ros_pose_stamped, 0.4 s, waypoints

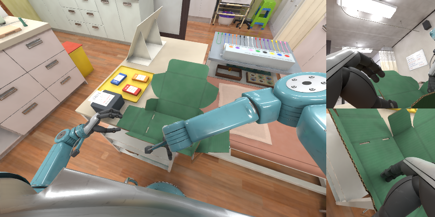R 328 31 33, -23 -9 -97, 92 29 -25, 96, tips 15 -13 123, 21 106 124, 4 108 126. L 361 264 84, 31 -89 -34, -55 12 -83, 51, tips 15 -14 124, 21 -80 126, 4 -80 125. Base. Head 12 54. Camera 147 15 552, 57 12 -81, 21 -98 0
right_pose: {position: {x: 0.3283, y: 0.0306, z: 0.0328}, orientation: {x: -0.586, y: -0.800, z: 0.107, w: 0.068}}
right_gripper: {position: 0.0960}
right_thumb: {thumb_x: 0.0147, thumb_y: -0.0126, thumb_z: 0.1226}
right_index: {index_x: 0.0214, index_y: 0.1060, index_z: 0.1241}
right_middle: {middle_x: 0.0041, middle_y: 0.1077, middle_z: 0.1258}
left_pose: {position: {x: 0.3606, y: 0.2636, z: 0.0843}, orientation: {x: 0.332, y: -0.747, z: 0.574, w: 0.049}}
left_gripper: {position: 0.0511}
left_thumb: {thumb_x: 0.0151, thumb_y: -0.0138, thumb_z: 0.1244}
left_index: {index_x: 0.0210, index_y: -0.0801, index_z: 0.1259}
left_middle: {middle_x: 0.0037, middle_y: -0.0797, middle_z: 0.1255}
base: {forward: 0.0000, left: 0.0000, turn_left: 0.000}
head: {pan: 0.208, tilt: 0.944}

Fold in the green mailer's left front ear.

right_pose: {position: {x: 0.3277, y: 0.0287, z: 0.0292}, orientation: {x: -0.587, y: -0.798, z: 0.116, w: 0.073}}
right_thumb: {thumb_x: 0.0152, thumb_y: -0.0117, thumb_z: 0.1229}
right_index: {index_x: 0.0214, index_y: 0.1060, index_z: 0.1243}
right_middle: {middle_x: 0.0031, middle_y: 0.1082, middle_z: 0.1258}
left_pose: {position: {x: 0.3963, y: 0.2162, z: 0.0801}, orientation: {x: 0.271, y: -0.840, z: 0.466, w: 0.062}}
left_gripper: {position: 0.0510}
left_thumb: {thumb_x: 0.0148, thumb_y: -0.0138, thumb_z: 0.1245}
left_middle: {middle_x: 0.0037, middle_y: -0.0799, middle_z: 0.1255}
base: {forward: -0.0001, left: -0.0001, turn_left: 0.000}
